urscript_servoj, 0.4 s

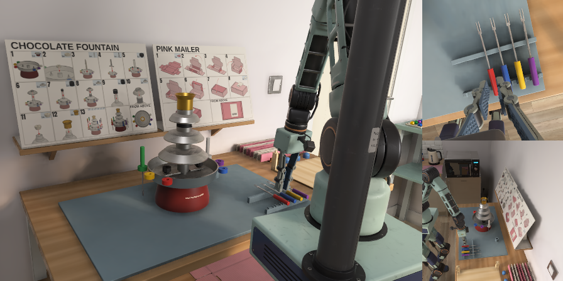R joints 23 24 -1 127 11 23 -44, 406 -146 925, 12 2 -99, 17 -99 0, 17. Torso joints 403. Base. Camera -390 497 1358, 86 -42 -29, -42 -90 5
servoj([0.3965, 0.4163, -0.0229, 2.2249, 0.1930, 0.4040, -0.7610])
rq_move(224)
set_torso([0.403])
set_base([0.000, 0.000, 0.0000])

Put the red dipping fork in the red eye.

servoj([0.4045, 0.5028, -0.0058, 2.2105, 0.1999, 0.3404, -0.7739])
